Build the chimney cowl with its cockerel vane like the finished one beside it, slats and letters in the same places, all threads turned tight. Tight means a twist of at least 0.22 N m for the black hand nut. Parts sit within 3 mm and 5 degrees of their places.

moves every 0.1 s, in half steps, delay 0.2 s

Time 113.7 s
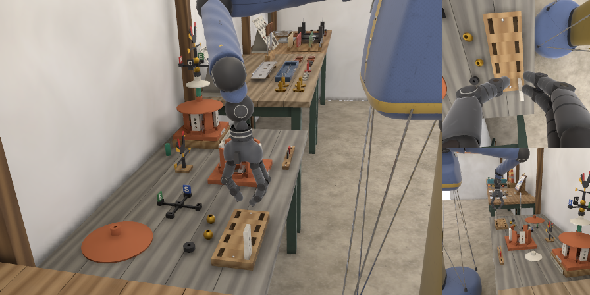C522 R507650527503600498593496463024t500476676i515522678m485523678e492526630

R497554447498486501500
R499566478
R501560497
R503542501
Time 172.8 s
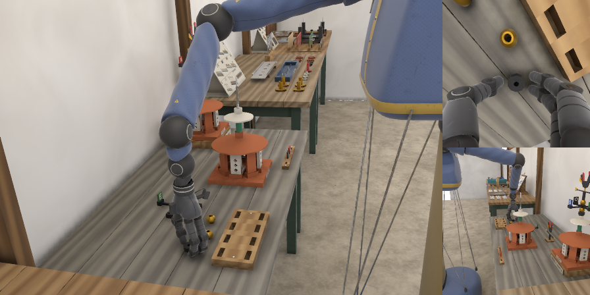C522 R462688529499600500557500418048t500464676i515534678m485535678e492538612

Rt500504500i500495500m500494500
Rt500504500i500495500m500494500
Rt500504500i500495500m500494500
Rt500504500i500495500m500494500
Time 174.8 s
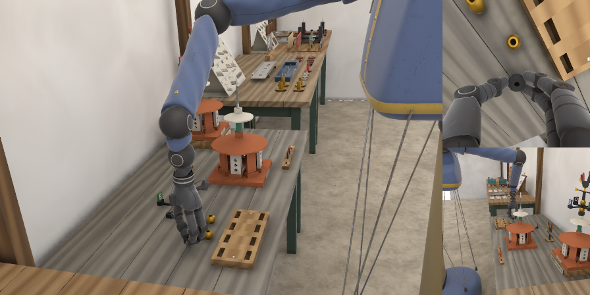C522 R463680531499600499563500423025t500475676i515522678m485522678e491533615

R526420575501460497500e503418571
R529422580501460497500
R532422585501462497500
R532424585502462499500e520420576
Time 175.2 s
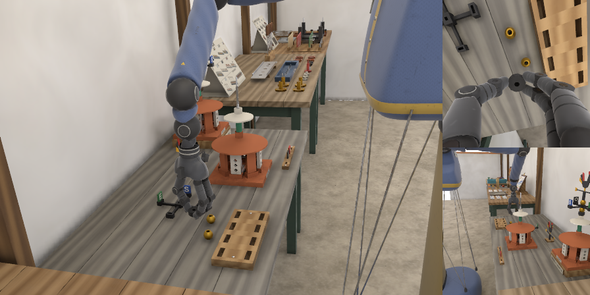C522 R467663546499600499582501443024t500475676i515521677m485522678e490515628

R531426583502462499500e526438583
R530426582501464497500e534456598
R530428586501464497500e539456599
R527426585502464499500e541440587
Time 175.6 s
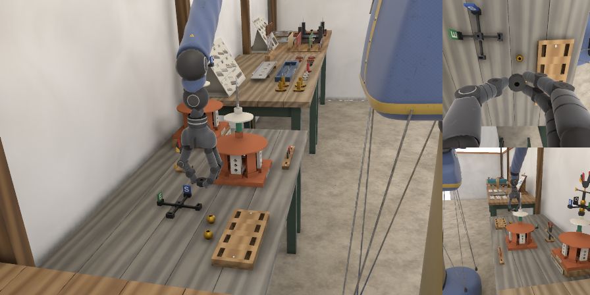C522 R474648564498600499595501468024t500475676i515521677m485522678e495499646

R531428583502464499500e545430576
R531426583501464497500
R531424583501464497500e559454591
R532424585502464499500e567474600
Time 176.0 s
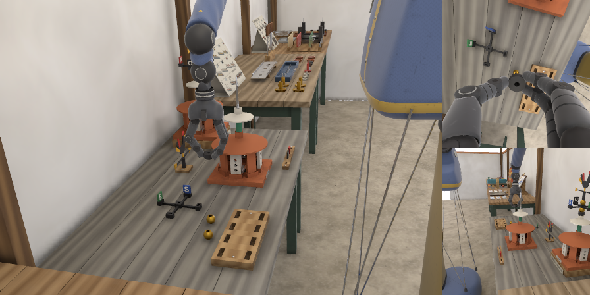C522 R480633582498600499600502494024t500475676i515521677m485522678e504486666

R532428585502464499500
R530428586502464499500
R528426583501464497500
R530426582501466497500e579448569
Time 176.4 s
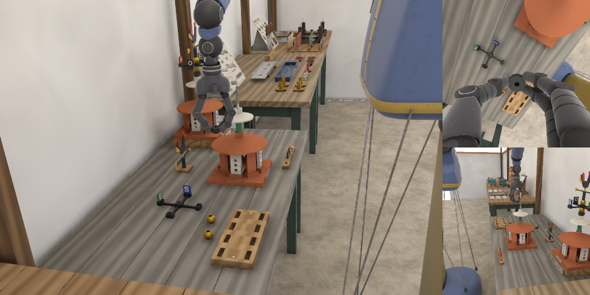C522 R486617601498600498598502521024t500475676i515521677m485522678e518477686

R531426583502466499500e586448568
R531426583502464499500e590454568
R532428585502462499500e594464566
R531430588502462499500e599468563
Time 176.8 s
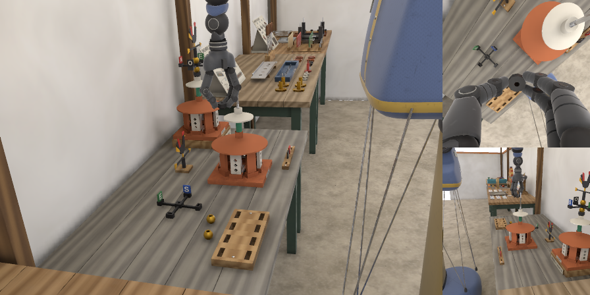C522 R492602619499600498589502545024t500475676i515521677m485522678e535465701

R532434585502462499500e600494569
R532438585502462499500e598520570
R530446586502462499500e597518564
R530460582501460497500e586508547
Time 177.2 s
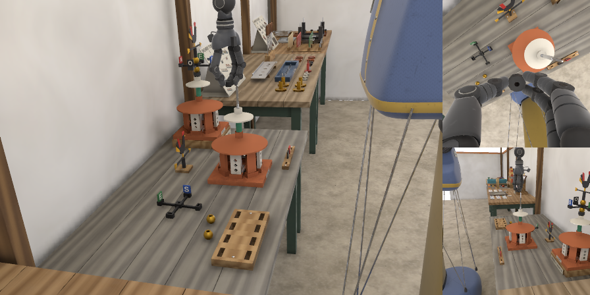C522 R499587640499600498570502571024t500475676i515521677m485522678e562461720

R527480567504462498500
R521498552502464499500
R513512534502474499500
R507518517502486499500
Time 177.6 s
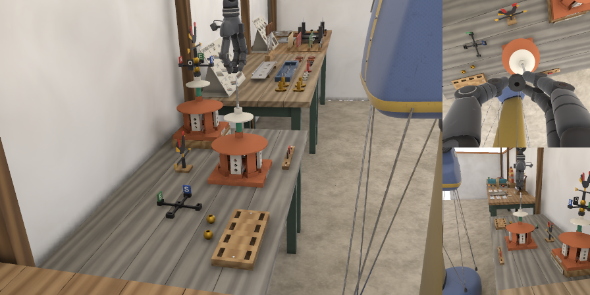C522 R504582654499600498551502586024t500475676i515521677m485522678e575462727

R503512505502494499500
hold
hold
hold
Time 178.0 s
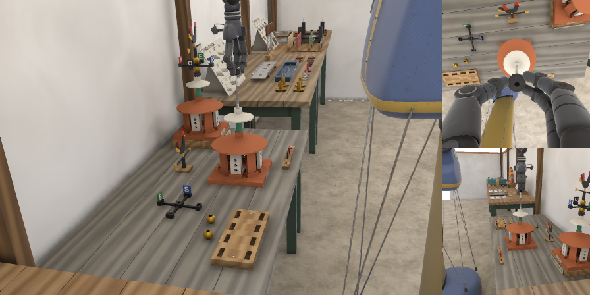C522 R505585658500600499542501591024t500475676i515521677m485522678e579465729

hold
hold
R500496496
hold
R502496495
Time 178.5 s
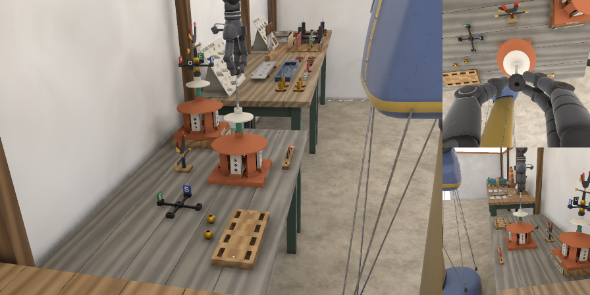C522 R506585658500600499542501591024t500475676i515521677m485522678e579465729

hold
hold
hold
R501502497501500497500
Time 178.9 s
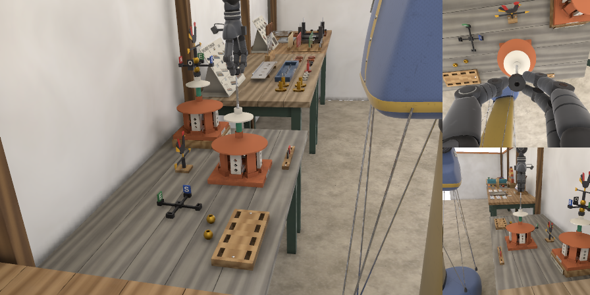C522 R505585657500600499542501591024t500475676i515521677m485522678e578464729

R501506497500500496500
R501508497500500496500
R503508496
R503508496
R503506496
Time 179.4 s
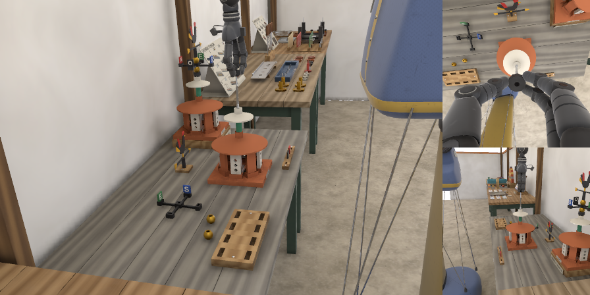C522 R505587658502600499542500591024t500475676i515521677m485522678e576465729

R503506496
R503506496
R501504497
R502502499
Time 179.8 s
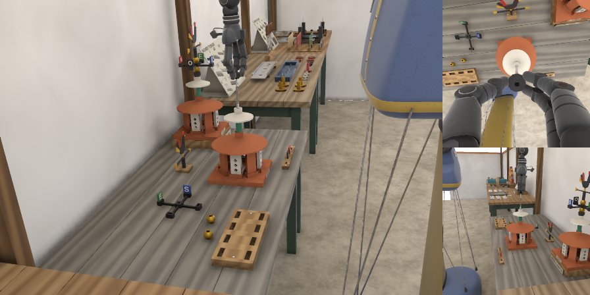C522 R505589657503600499542500591024t500475676i515521677m485522678e575466728

hold
hold
hold
R503506496
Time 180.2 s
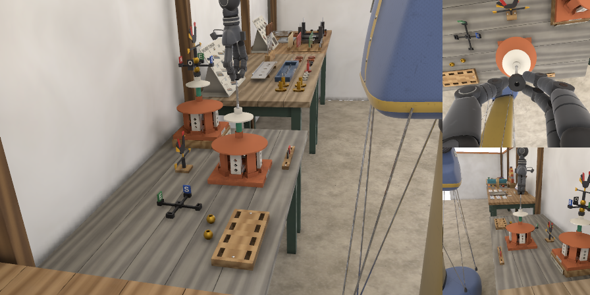C522 R505590658503600499542500591024t500475676i515521677m485522678e575466729

R503516496e495506498
R501524497
R501524497
R503526496
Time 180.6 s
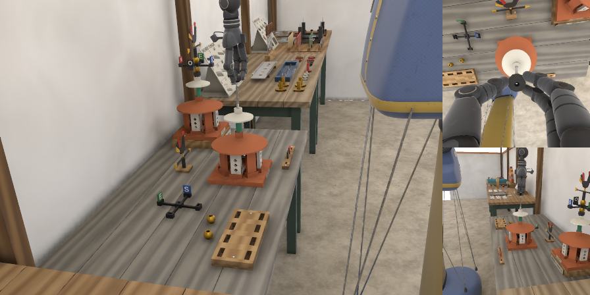C522 R505593657503600499542500591024t500475676i515521677m485522678e574467728

R502528499
R504532498
R503538496t500510496i500493498m500490496e493540508
R501548497t500509497i500494499m500491497e492556511
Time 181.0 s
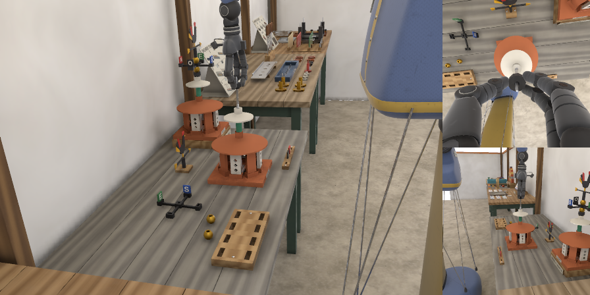C522 R505599658503600499542500591023t500475676i515521677m485521678e573470728

R502556499t500508497m500492497e491554509
R504554498t500509497i500494498m500491497
R503542496t500511496i500493497m500490496
R503530496t500513496i500492497m500489496
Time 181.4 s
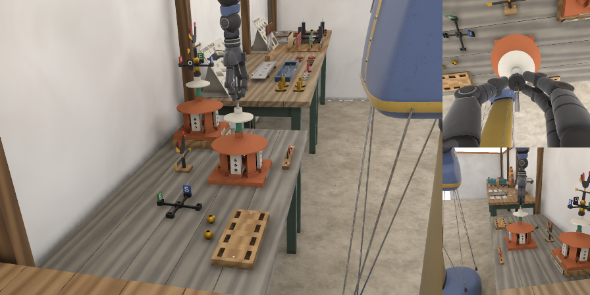C522 R505611658503600499542500591024t500475676i515521678m485521678e569480730

R503516496t500511497i500493498m500490497e504528507
R501504497t500509497i500495498m500492497
R504500498
hold
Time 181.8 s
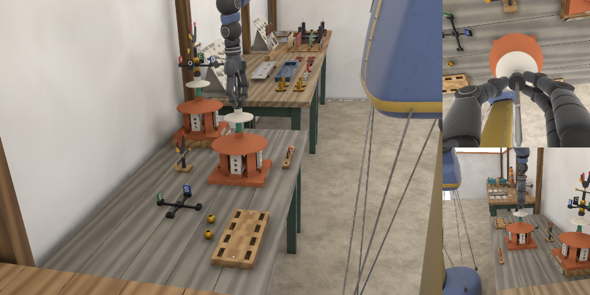C522 R505616657503600499542500591024t500475676i515521678m485521678e568483730

Ri500495499
R503498496500506500500t500511496i500493498m500490497
R503498496502540499500t500513496i500492498m500489496
R503498496504576498500
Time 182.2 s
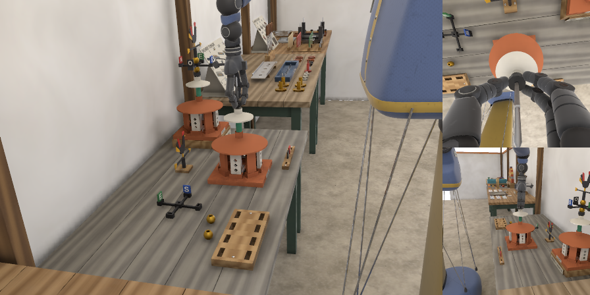C522 R505616657503600499543500590024t500475676i515522677m485521678e569484730

R503498496504594498500i500491498e506512506
R503498496503598501500
R503498496504600500500e505510504
R503498496504600498500
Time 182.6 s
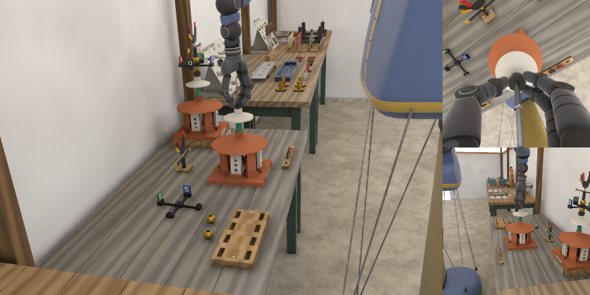C522 R505616658503600499582498557023t500475676i515521678m485521678e569486730

R503498496504600498500e501512502
R504498495504600498500
R503498494503600501500e506512503
R503498494503600501500
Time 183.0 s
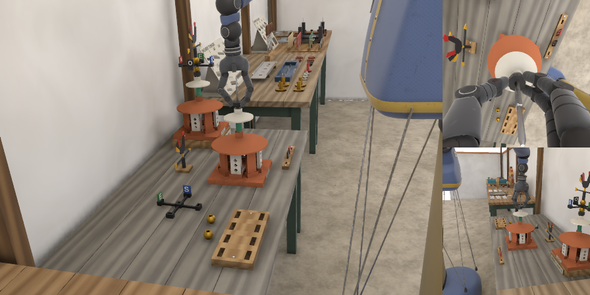C522 R505616658503600499599497488023t500475676i515521678m485521678e569488731

R502498495502598499500
R502498495504598498500e502510504
R502498495504600498500
R501498493504600498500e501510502
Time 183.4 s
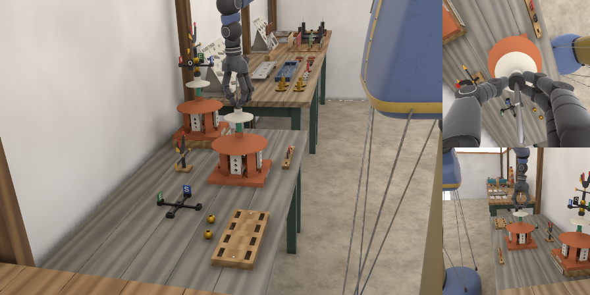C522 R505616658503600499567497426023t500475676i515521678m485521678e570490732

R502498495502598499500
R502498495503598501500e506510503
R502498495503600501500
R499498494504600498500e502510504
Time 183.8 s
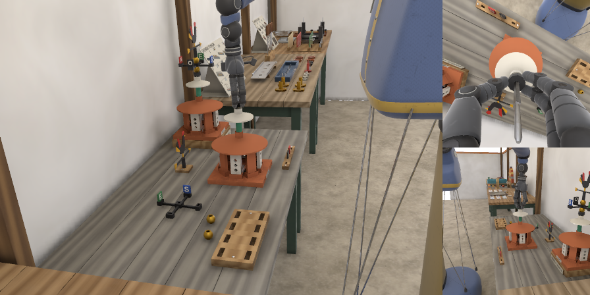C522 R506616658503600499502499400023t500475676i515521678m485520677e570492732

R499498494504600498500
R500498496504598500500e505508504
R500498496503598501500
R500498496503600501500e506510503
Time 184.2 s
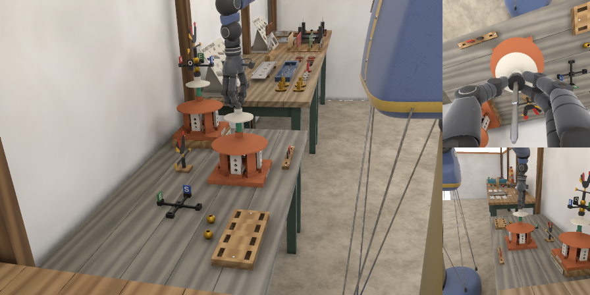C522 R506616658503600499436501423023t500474676i515520678m485520677e570493732

R500498496502600499500i500493497m500491497
R500498496504598498500t500515494e505508504
R500498496504598500500
R500498496504598500500e504508503
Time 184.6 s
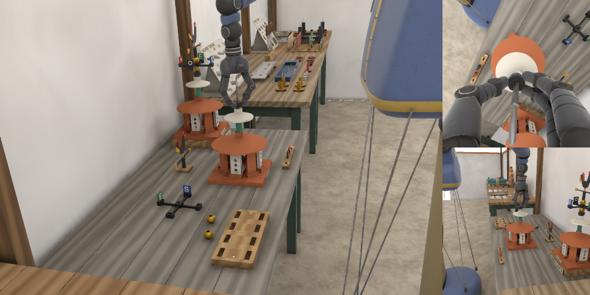C522 R506616658503600499401503485023t500474677i515520677m485520677e571495733

R500498496502574499500
R500498496500536500500
hold
hold
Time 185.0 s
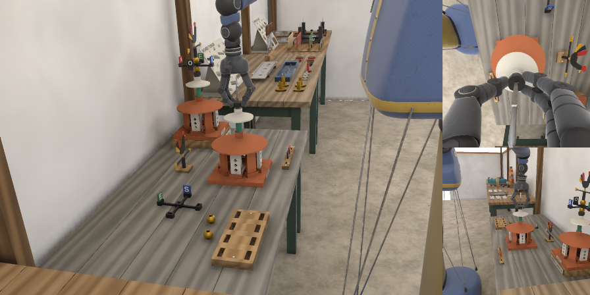C522 R506617658503600499409503542023t500474676i515520677m485520677e571496733

R501496497
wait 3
R501498497500496500500t500512496i500494498m500493498
R500498496500490500500t500504499i500498500m500497500
R500498496500472500500t500499500i500501500m500501500
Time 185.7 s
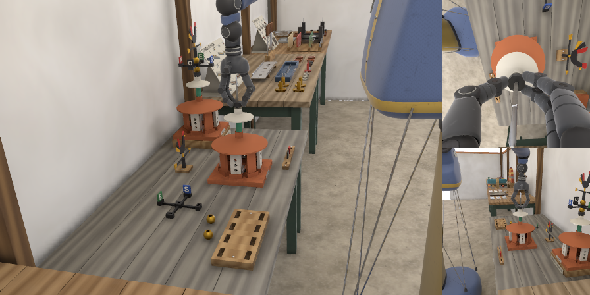C522 R506617658503600499410503543023t500474676i515520677m485520677e572496733

R500498496498450501500t500498500i500502500m500502500
R501498497497428499500t500497500i500503500m500503500e504496503
R503498496497412499500t500497500i500504500m500503500
R503496496498404501500e499494498
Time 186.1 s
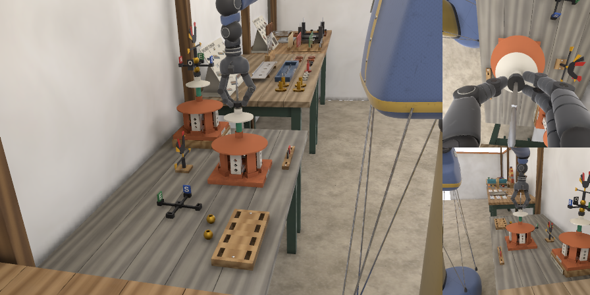C522 R505617657502600499402503518028t500472677i515522677m485523678e571497733

R503496496496404502500
R502496499496404500500i500502500m500503500e502494499
R502496499497404499500t500501500i500503501m500503500
R501496497498404501500m500503500
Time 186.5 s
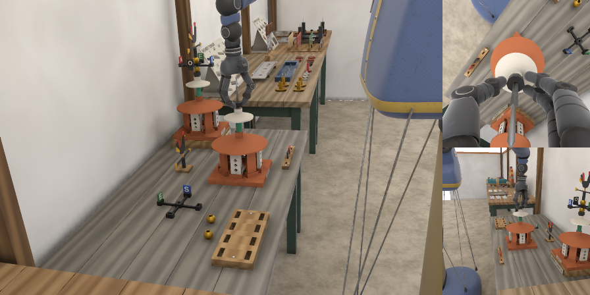C522 R506617657503600499413502451033t500469677i515525677m485525678e571495733

R503498496496404502500e505496502
R501498497496404502500i500501500
R502496499498404501500i500501500e499492498
R501496497498402501500
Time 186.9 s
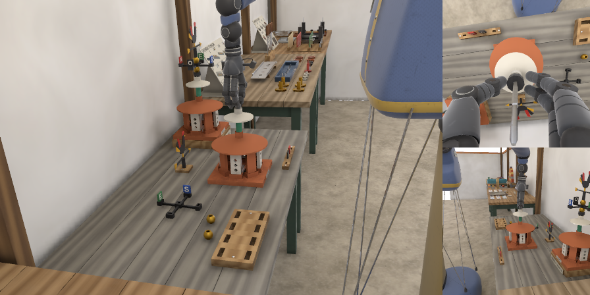C522 R506617657503600499465500406036t500470677i515528678m485528678e571493732

R501496497496402500500t500499500e503494501
R503498496496404500500
R501498497498404501500e500494500
R504498498498404501500
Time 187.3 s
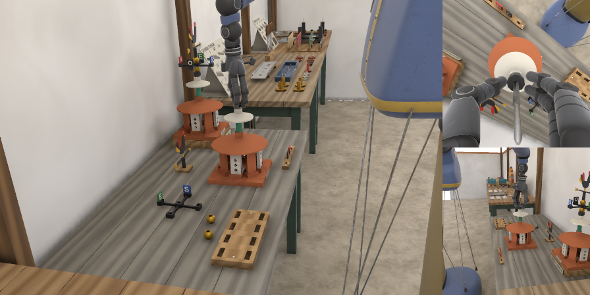C522 R505617658503600498534497406036t500470677i515528678m485528678e570492732

R501496497498404501500e499492498
R501496497496406502500
R501496497496404502500e505492502
R504498498497404499500
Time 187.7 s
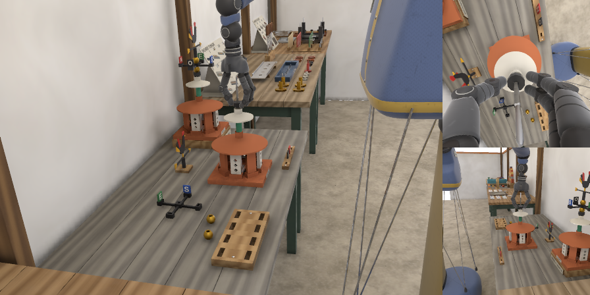C522 R505617657503600499587497451037t500469677i515528678m485528678e569490731

R504498498497404499500
R501496497496404502500e502494499
R501496497496404502500
R502496499496404502500
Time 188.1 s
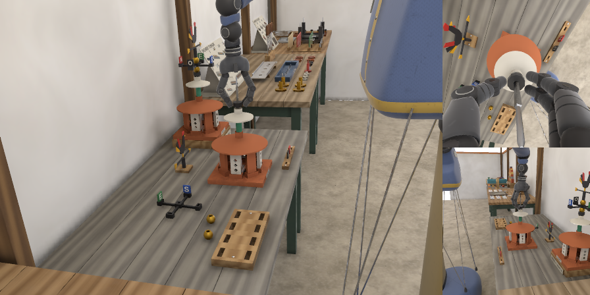C522 R506617658503600499598497518037t500469677i515528678m485528678e569488731

R504498498498404501500e503494501
R502498499498404501500
R501496497497402499500e500492500
R501498497496400500500
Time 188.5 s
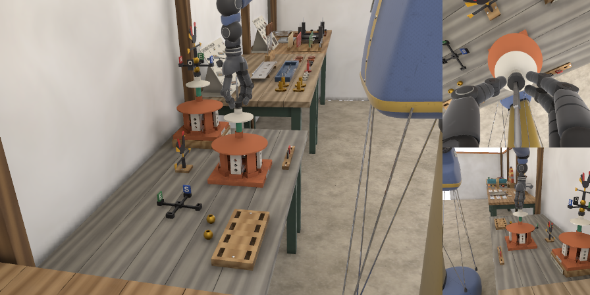C522 R506617658503600499563499578037t500469677i515529678m485528678e569486731

R503496496496400500500e502490499
R503496496496400502500
R501496497496398502500
R504498498498398501500e499492498
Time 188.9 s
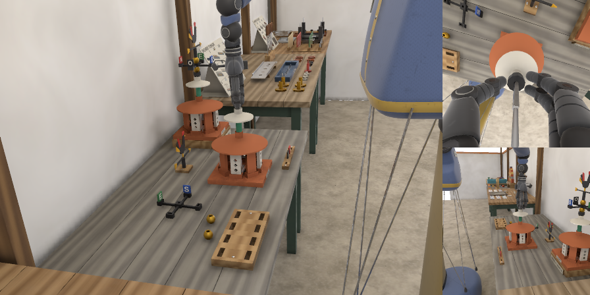C522 R506617658503600499496501600037t500469677i515529678m485528678e568484730

R502498499498408501500
R501496497498444501500
hold
hold
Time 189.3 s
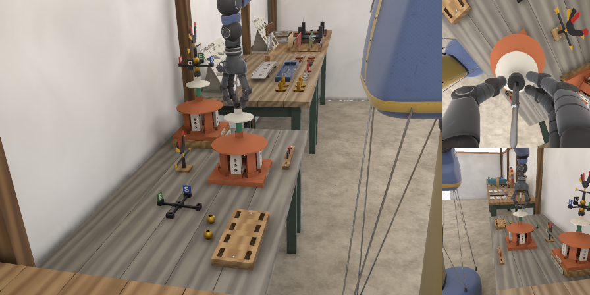C522 R506617658502600499434502575037t500469677i515529678m485528678e568482729

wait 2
R501498497500502500500t500505500i500495500m500495500
R501498497500504500500e505516504
R503496496502508499500t500505500i500495500m500495500e506524508
R503496496502516499500t500499500i500495500m500495500e506526508
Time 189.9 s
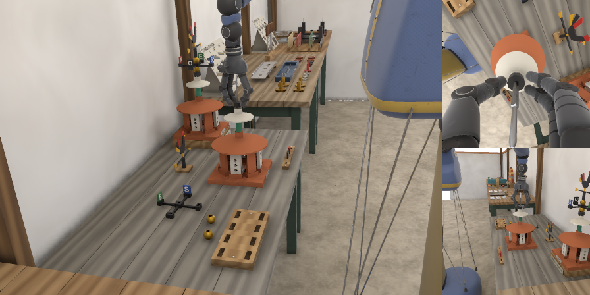C522 R506617658503600499432503573035t500470677i515528678m485528678e568482729

R501498497502532499500i500495500m500495500
R501498497500550500500t500502500i500499500m500499500
R503498496503572501500t500509498i500497499m500497499
R503498496504590500500t500514496i500493497m500493497e505510504
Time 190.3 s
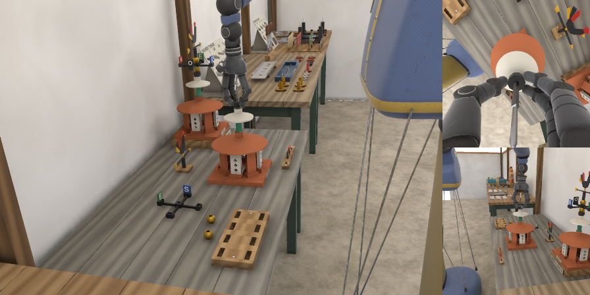C522 R506617658503600499442503581028t500471677i515522678m485522678e569486730

R503496496504598500500t500515495i500489496m500490496
R502496499504602500500e508510507
R502496499502600499500t500515495i500487496m500489497
R502496499502600499500m500490497e506510503
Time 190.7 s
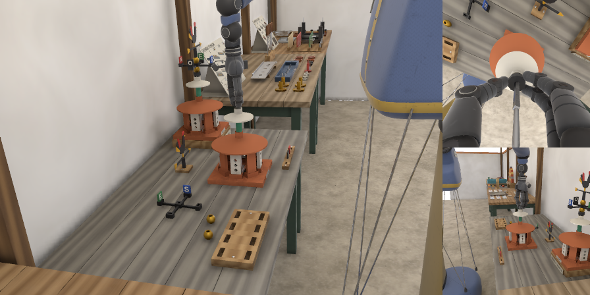C522 R506617657503600499499501600024t500475676i515522678m485521678e569488731

R504496498504600500500
R503496496504600500500
R503496496504600500500e504510503
R504496498504598498500
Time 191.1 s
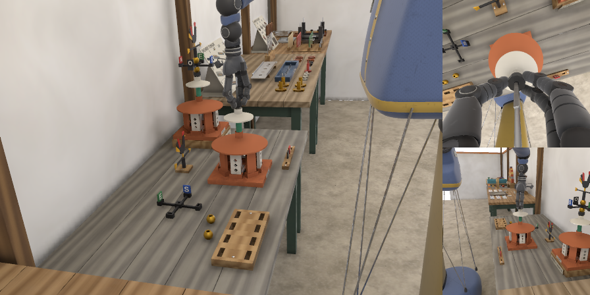C522 R505617658503600499566499575023t500475677i515521678m485520678e570490732

R504496498504596498500e499494498
R504496498504598498500
R503496496504598498500e500502500
R503496496504600498500
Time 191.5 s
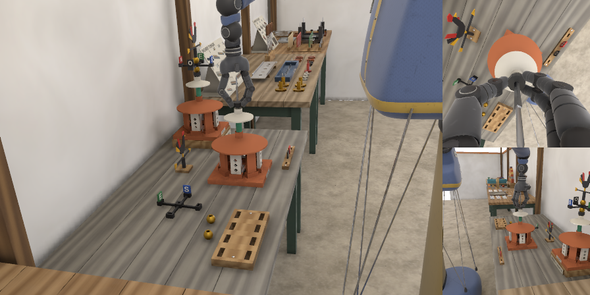C522 R505617658503600498599498513023t500475677i515521678m485520678e570491732

R503496496504600498500e501508502
R504496495504600498500
R504496495504600498500
R503496496504602498500e504510503
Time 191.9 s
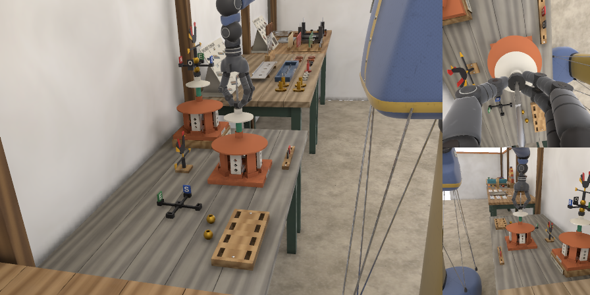C522 R505617658503600499583497444023t500475677i515521678m485520678e571492732

R503498496504600498500
R503496496504598498500e504508503
R503496496504600500500
R502498495504600500500e505510504
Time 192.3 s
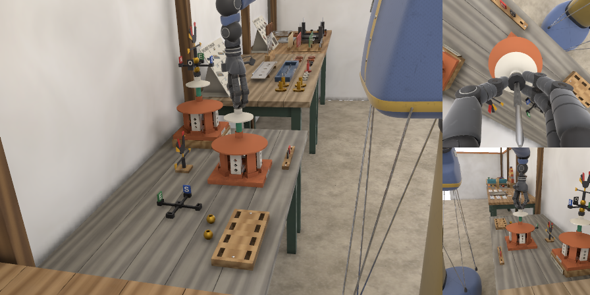C522 R505617658503600499524498403023t500475677i515520678m485520678e571493732

R503498496504600498500
R503496496502600499500e505508502
R503496496503600501500
R503496496504600500500
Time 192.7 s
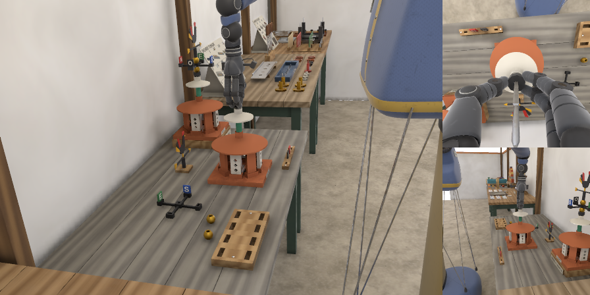C522 R506617658503600499453501412023t500475677i515520678m485520677e571495733

R503498496504602498500e500506500
R503498496504600498500
R503496496504600498500
R503498496504600498500e504510503
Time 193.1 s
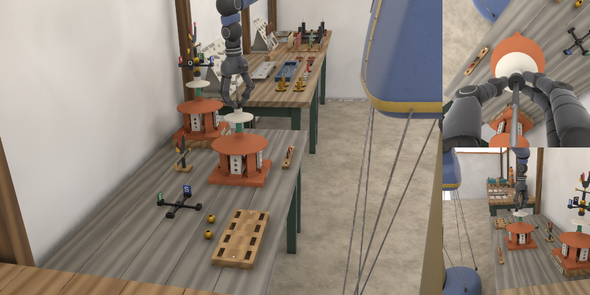C522 R506617658503600499406502466023t500475677i515520678m485520677e571496733

R501498497504590498500
R503496496502556499500
hold
R503498496500504500500
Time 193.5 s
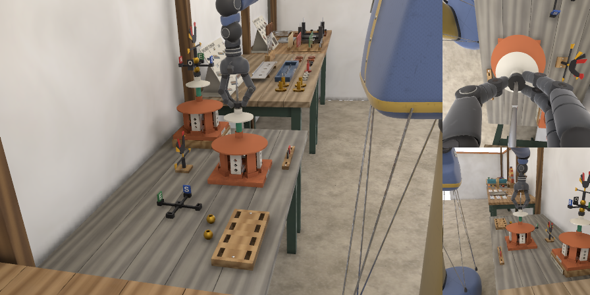C522 R506617658503600499406503535023t500475677i515520678m485520677e571498733

hold
hold
R501496497500494500500t500511496i500492497m500494498
R501496497500488500500t500503499i500498499m500498499
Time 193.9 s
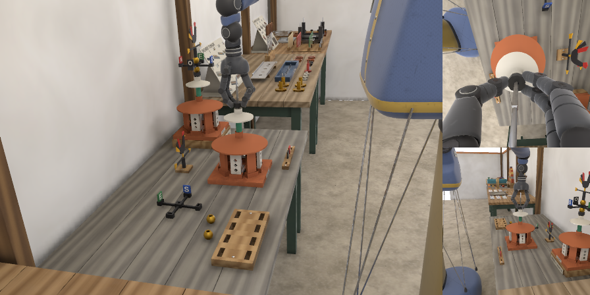C522 R506617658503600499410503544023t500475677i515520678m485520677e572498733

R503498496499470498500t500499500i500501500m500501500
R501498497497450499500t500498500i500502500m500502500e499494498
R501498497497428499500t500497500i500503500m500503500
R503496496498414501500t500496500i500505500m500505500
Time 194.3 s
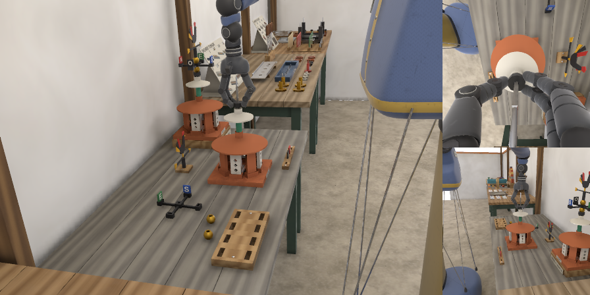C522 R506617658503600499406503534025t500474677i515522678m485521678e572498733

R503496496496406502500t500495500i500506500m500506500
R501496497496404502500t500498499e505494502
R502496499498404501500t500500499
R501496497498404501500
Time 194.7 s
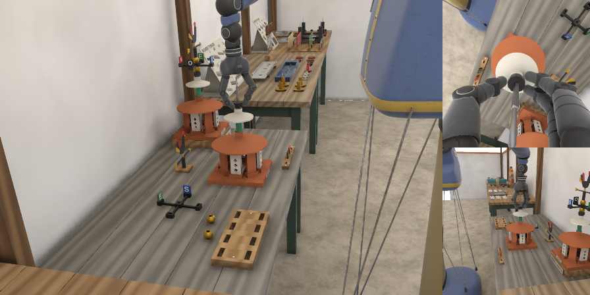C522 R506617657503600499403502476035t500469677i515526678m485526678e572497733

R501498497497404499500t500501500e500496500
R501498497497404499500
R501496497496402500500e503492501
R503496496496402502500
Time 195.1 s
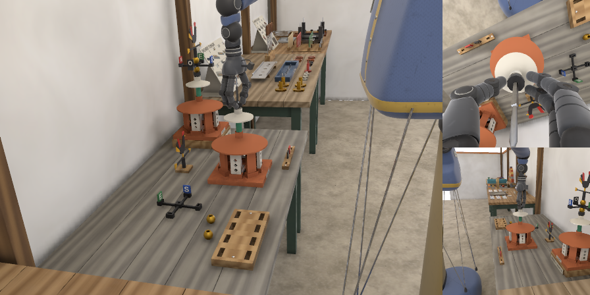C522 R506617658503600499442501419037t500469676i515529678m485529678e571495733

R504496498496404502500
R504498498498404501500e499494498
R501498497498404501500
R500496496498404501500
